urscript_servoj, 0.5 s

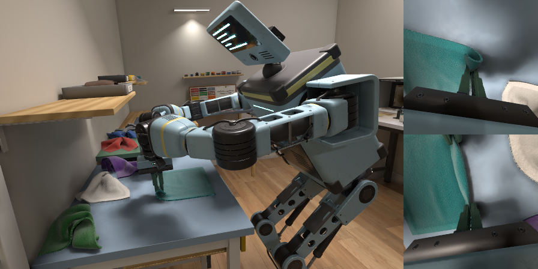R joints 110 22 -78 78 -94 85 -36, 591 -78 789, -4 22 -97, 100 0 -4, 4. L joints 116 18 -86 75 88 -86 -34, 590 65 789, -4 -11 -99, 100 0 -4, 7. Torso joints 308. Base. Camera 570 818 1162, -18 -95 -25, -98 19 -5
servoj([1.9277, 0.3921, -1.3578, 1.3528, -1.6377, 1.4918, -0.6360]) # right
rq_move(245) # right
servoj([2.0236, 0.3154, -1.5010, 1.3049, 1.5360, -1.4964, -0.5919]) # left
rq_move(240) # left
set_torso([0.308])
set_base([0.000, 0.000, 0.0000])

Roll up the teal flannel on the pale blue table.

servoj([1.9226, 0.5025, -1.3860, 1.6425, -1.8495, 1.3659, -0.4744]) # right
rq_move(255) # right
servoj([2.0542, 0.4204, -1.5540, 1.5992, 1.3330, -1.3711, -0.3920]) # left
rq_move(241) # left
set_torso([0.309])
